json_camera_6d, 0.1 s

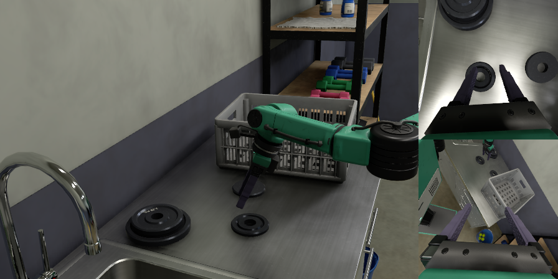R 667 -253 1209, -72 68 17, -45 -63 63, 80. L 82 144 1124, -35 85 40, 14 -38 92, 51. Camera 625, -5 -93 -37
{"right": {"position": [0.667, -0.253, 1.209], "rotation": [-0.534, -0.376, -0.757, -0.449, -0.633, 0.631], "gripper": 0.080}, "left": {"position": [0.082, 0.144, 1.124], "rotation": [-0.927, -0.375, -0.016, 0.137, -0.378, 0.916], "gripper": 0.051}}

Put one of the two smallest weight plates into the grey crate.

{"right": {"position": [0.667, -0.253, 1.209], "rotation": [-0.533, -0.377, -0.757, -0.448, -0.634, 0.631], "gripper": 0.080}, "left": {"position": [0.102, 0.158, 1.129], "rotation": [-0.947, -0.321, -0.008, 0.120, -0.376, 0.919], "gripper": 0.051}}
